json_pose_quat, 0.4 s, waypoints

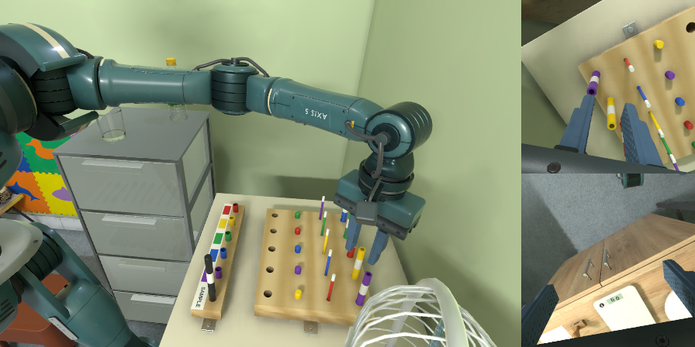R 306 -295 312, 0 0 -100, 0 100 0, 110. L 598 272 122, -1 -2 -100, -92 40 0, 30. Base. Camera 568 -106 483, -31 78 -54, 93 38 2
{"right": {"position": [0.306, -0.295, 0.312], "rotation": [0.001, 0.001, 1.000, 0.000], "gripper": 0.110}, "left": {"position": [0.598, 0.272, 0.122], "rotation": [0.007, 0.550, -0.835, 0.004], "gripper": 0.030}, "base": [0.000, 0.000, 0.000]}

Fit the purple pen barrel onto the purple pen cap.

{"right": {"rotation": [0.000, 0.001, 1.000, 0.000]}, "left": {"position": [0.617, 0.264, 0.103], "rotation": [0.003, 0.549, -0.836, 0.006]}}
